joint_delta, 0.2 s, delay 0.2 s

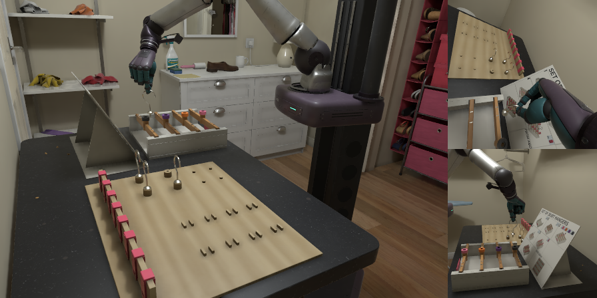R joints 17 49 -25 72 57 78 -119, 581 -188 975, 1 0 -100, 46 89 0, 0, tips 15 40 124, 17 52 125, 6 44 69, -9 37 63, -20 39 55. Torso joints 692. Base. Camera 649 987 1223, -27 -89 -37, -96 28 3

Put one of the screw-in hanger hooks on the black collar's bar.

R606633517245462664458501t501509497i501491497m500500500r500500500l500501501 B500500500
